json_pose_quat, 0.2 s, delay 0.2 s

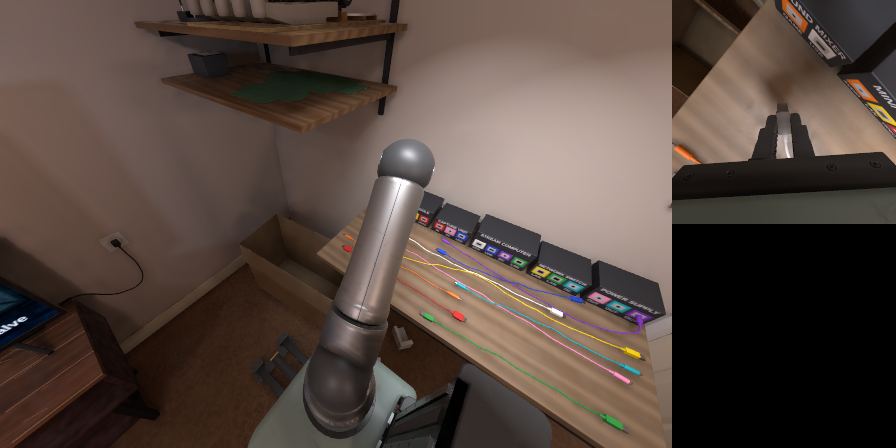R 246 -596 66, 13 -12 -98, -67 -75 0, 15. Base. Camera -17 86 684, 44 -56 -70, -79 -61 0
{"arm": {"position": [0.246, -0.596, 0.066], "rotation": [0.032, 0.930, -0.355, 0.084], "gripper": 0.015}, "base": [0.000, 0.000, 0.000]}

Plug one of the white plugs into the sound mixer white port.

{"arm": {"position": [0.267, -0.621, 0.067], "rotation": [0.054, 0.793, -0.602, 0.072], "gripper": 0.000}}
